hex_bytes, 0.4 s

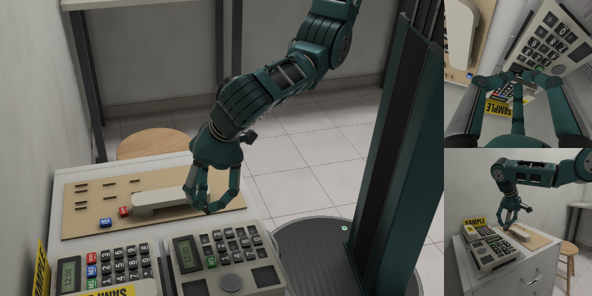R -36 571 623, -22 96 -18, 27 -12 -96, 15, tips 0 -17 153, 14 8 153, -12 7 150. Base. Camera 696, 0 58 81, 100 0 0

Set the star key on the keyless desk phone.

A6BBCD83D77B641C61FFF800800800800800800800800800800800800
